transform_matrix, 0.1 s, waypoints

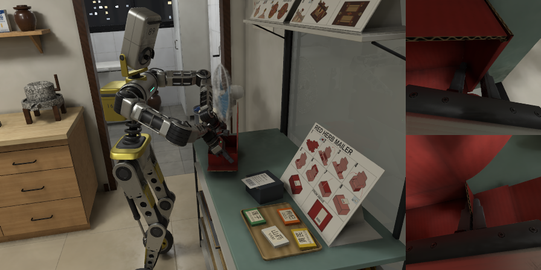R 492 -102 33, 62 0 -78, 0 -100 0, 2. L 472 114 51, 50 33 -80, -1 92 38, 27. Base. Camera 511 -1474 754, -10 92 -39, 99 9 -6
right matrix: 0.784 -0.001 0.621 0.492 -0.001 -1.000 0.000 -0.102 0.621 -0.001 -0.784 0.033; gripper: 0.002
left matrix: -0.866 -0.007 0.499 0.472 0.184 0.925 0.332 0.114 -0.464 0.380 -0.800 0.051; gripper: 0.027
base: 0.000 0.000 0.000

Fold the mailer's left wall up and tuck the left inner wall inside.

right matrix: 0.774 -0.001 0.633 0.492 -0.001 -1.000 0.000 -0.102 0.633 -0.001 -0.774 0.028; gripper: 0.000
left matrix: -0.870 -0.010 0.492 0.472 0.186 0.919 0.347 0.115 -0.456 0.393 -0.798 0.049
base: -0.001 0.000 0.000
